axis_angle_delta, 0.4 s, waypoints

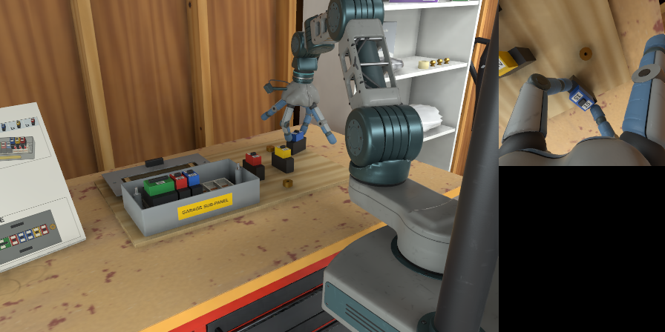R 654 -205 71, 10 3 -99, 23 -97 0, 54, tips 0 -37 157, 124 0 138, 0 37 158, -124 0 138. Base. Camera -246 622 476, 75 -54 -39, -59 -81 -1

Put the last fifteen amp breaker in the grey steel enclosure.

position: -0.1 0.0 0.0; rotation: -0.75 -0.61 0.25 0.1; gripper: 4.8; thumb: 0.0 0.5 0.0; index: 0.0 0.0 0.0; middle: 0.0 -0.5 0.0; ring: 0.0 0.0 0.0
base: 0.0 0.0 0.0
